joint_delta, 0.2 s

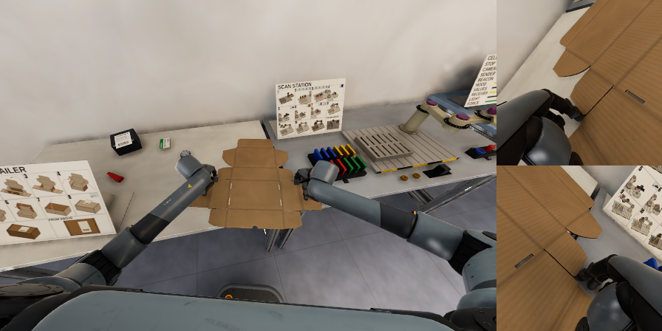R joints 31 57 -61 104 28 -56 57, 558 -216 22, -12 -8 -99, 99 11 -13, 96, tips 17 -13 122, 29 106 123, 6 106 124, -18 107 121. L joints 11 33 -31 102 16 -69 31, 551 213 23, -13 7 -99, -99 10 13, 66, tips 17 13 122, 28 -96 126, 6 -44 75, -13 -40 67. Torso joints 715. Base. Head 4 50. Camera 127 2 665, 65 4 -76, 6 -100 0

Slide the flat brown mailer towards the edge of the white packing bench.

R504493497491505499495500t500500500i500500500m500498501r500500500 L498502501502504497497501t500500500i500498500m500500500r500500500 B500500502
